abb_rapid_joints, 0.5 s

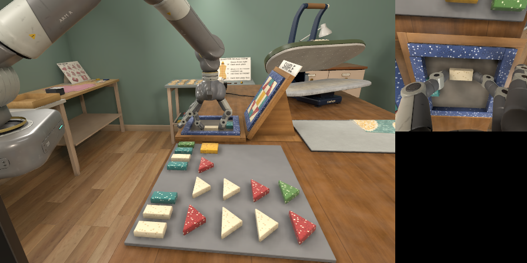R joints 3 48 31 85 -45 64 -136, 659 191 38, 1 0 -100, -91 42 -1, 55, tips 0 -40 176, 30 119 162, 0 38 178, -30 117 163. Torso joints 791. Base. Camera 365 -609 340, 26 89 -36, 95 -30 -4
MoveAbsJ [2.9,47.6,31.0,85.3,-45.3,63.8,-136.1], vmax, fine, tool0;
g_MoveTo 54.9;
Set_thumb [0.0,-40.0,176.1];
Set_index [30.3,118.9,162.1];
Set_middle [0.0,38.1,178.2];
Set_ring [-30.3,116.8,163.3];
Set_torso [791.3];
Set_base [0.0,0.0,0.0];

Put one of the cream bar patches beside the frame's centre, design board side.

MoveAbsJ [3.0,46.9,31.2,85.2,-45.2,64.6,-136.6], vmax, fine, tool0;
g_MoveTo 61.2;
Set_thumb [0.0,-42.1,176.1];
Set_index [30.3,118.0,163.1];
Set_middle [0.0,41.0,178.2];
Set_ring [-30.3,116.9,163.2];
Set_base [0.2,0.0,0.0];
